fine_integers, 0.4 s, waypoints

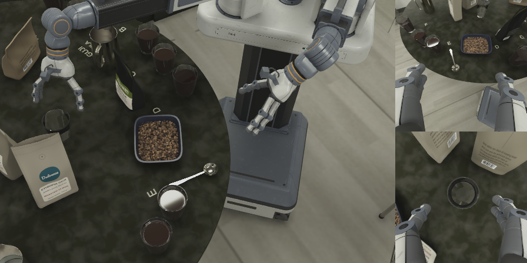R 600 -595 135, 37 0 -93, -1 -100 0, 116, tips 0 -67 146, 12 66 147, -12 66 147. L 555 -50 231, 31 -61 -73, -93 -34 -10, 126, tips 0 75 145, 12 -74 147, -12 -74 147. Camera 1418 -26 1297, -57 -11 -81, -24 97 4
60012,-59546,13545,-30834,204,-5937,11551,0,-6702,14552,1151,6560,14678,-1151,6560,14678,55516,-4964,23119,21414,-15577,9243,12610,0,7516,14543,1151,-7410,14652,-1152,-7410,14652

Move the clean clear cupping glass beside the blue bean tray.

60684,-59623,12560,-30883,117,-5995,11618,0,-6732,14546,1152,6639,14618,-1152,6639,14618,55505,-4961,23121,21404,-15576,9257,12610,0,7515,14544,1152,-7410,14652,-1152,-7410,14652
